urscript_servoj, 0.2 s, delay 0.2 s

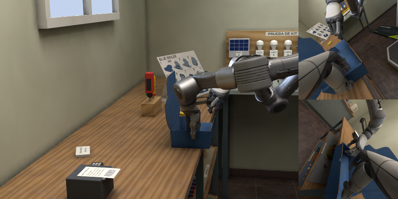R joints 29 26 -36 131 30 -85 -9, 564 -70 107, 37 -10 -92, 40 91 6, 24, tips 15 23 122, 17 78 124, 7 47 80, -11 44 71. L joints 70 52 -77 99 105 -49 -40, 625 117 54, 0 3 -100, 2 100 3, 28, tips 15 -29 133, 24 -74 134, 7 -72 134, -11 -73 131. Torso joints 719. Base. Camera 424 1776 566, 22 -95 -21, -98 -22 -3
servoj([0.5027, 0.4616, -0.6227, 2.2784, 0.5186, -1.4901, -0.1539]) # right
rq_move(196) # right
set_thumb([0.015, 0.023, 0.122]) # right
set_index([0.017, 0.078, 0.124]) # right
set_middle([0.007, 0.047, 0.080]) # right
set_ring([-0.011, 0.044, 0.071]) # right
servoj([1.2229, 0.9116, -1.3420, 1.7292, 1.8251, -0.8586, -0.7019]) # left
rq_move(186) # left
set_thumb([0.015, -0.029, 0.133]) # left
set_index([0.024, -0.074, 0.134]) # left
set_middle([0.007, -0.072, 0.134]) # left
set_ring([-0.011, -0.073, 0.131]) # left
set_torso([0.719])
set_base([0.000, 0.000, 0.0000])

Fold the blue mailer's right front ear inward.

servoj([0.3262, 0.4848, -0.3209, 2.2638, 0.7556, -1.4184, -0.0097]) # right
rq_move(195) # right
set_index([0.017, 0.079, 0.123]) # right
servoj([1.2629, 0.9445, -1.3117, 1.7558, 1.8768, -0.8887, -0.6865]) # left
rq_move(98) # left
set_thumb([0.012, -0.010, 0.134]) # left
set_index([0.025, -0.093, 0.135]) # left
set_middle([0.007, -0.092, 0.135]) # left
set_ring([-0.011, -0.093, 0.132]) # left
